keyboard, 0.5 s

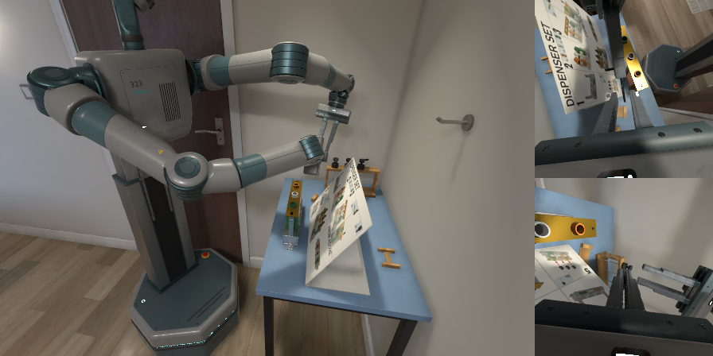R 190 407 878, 28 50 82, 16 -87 47, 4. L 216 382 935, -28 91 -31, -91 -15 39, 26. Base. Camera 1431, -1 48 88, 100 1 0

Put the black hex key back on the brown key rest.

R> x4 L> a2 f10 s4
